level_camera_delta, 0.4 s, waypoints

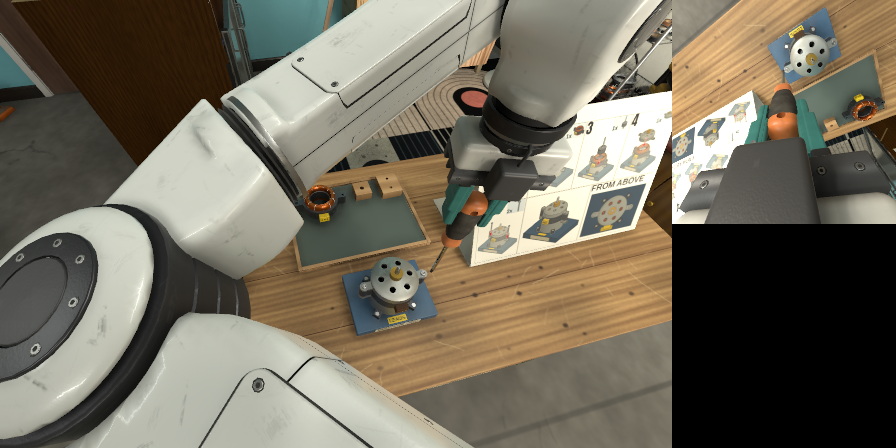R 164 296 221, 1 100 1, -99 1 11, 31. Base. Head -12 56. Camera 576, 0 83 56, 100 0 0

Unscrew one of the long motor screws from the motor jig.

R494517505501528500469 B500500500 E500500
